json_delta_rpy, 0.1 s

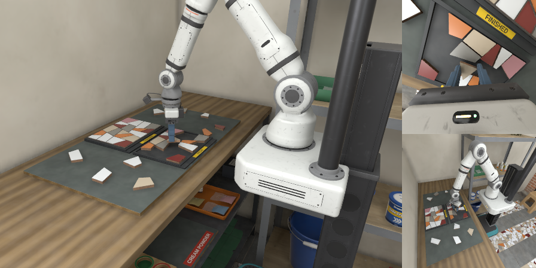R 490 13 59, 0 -1 -100, 58 -82 1, 38. Base. Camera -115 985 573, 41 -82 -40, -89 -46 4

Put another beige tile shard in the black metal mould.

{"arm": {"position": {"x": -0.5, "y": 1.6, "z": -1.4}, "rotation": {"roll": 0.2, "pitch": 0.1, "yaw": 0.6}, "grip": 0.29}}
